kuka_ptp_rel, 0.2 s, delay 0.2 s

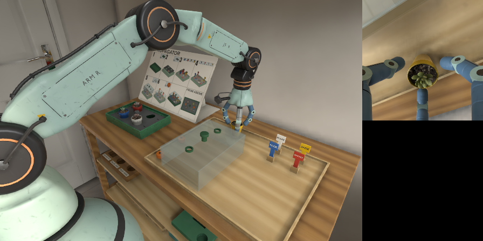R joints 98 58 60 11 65 -46, -117 -654 58, 0 1 -100, 55 -84 0, 58, tips 0 -37 146, 32 18 147, -32 18 146. Torso joints 208. Base. Camera -474 -19 474, 63 -60 -49, -70 -72 -3

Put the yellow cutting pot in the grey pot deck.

GRIP(48.6)
SET_thumb({thumb_x 0.0, thumb_y 2.0, thumb_z 0.0})
SET_index({index_x -2.5, index_y -1.1, index_z 0.0})
SET_middle({middle_x 2.1, middle_y -1.0, middle_z 0.0})
